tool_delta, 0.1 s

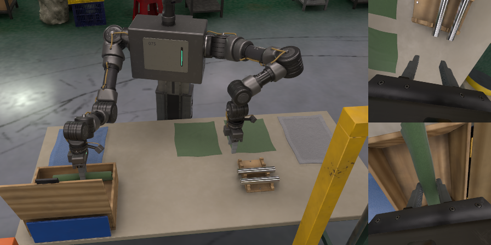R -390 1073 975, 3 98 -20, 12 -20 -97, 32. L 229 1065 1151, 0 100 0, 13 0 -99, 48. Base. Camera 1259, 1 63 78, 100 -1 0

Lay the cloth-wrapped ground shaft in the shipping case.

R466494502499500501490 L542503507500500501500
